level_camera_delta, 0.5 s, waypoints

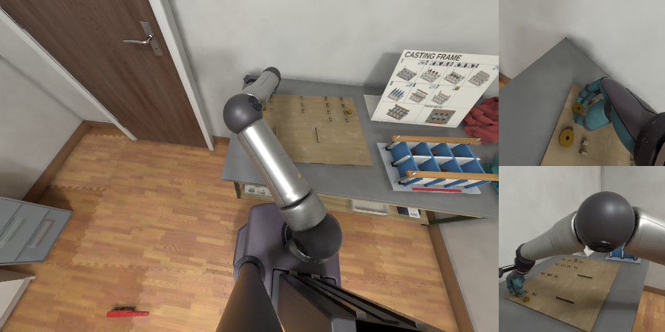R 87 646 726, 0 100 0, 13 0 99, 19, tips 15 28 124, 24 63 125, 6 61 125, -10 42 56, -22 41 52. Base. Camera 671, 0 90 44, 100 0 0

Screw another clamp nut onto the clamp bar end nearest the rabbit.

R541439476500500500485t501511497i499495499m500494498r499501499l500501499 B500500500
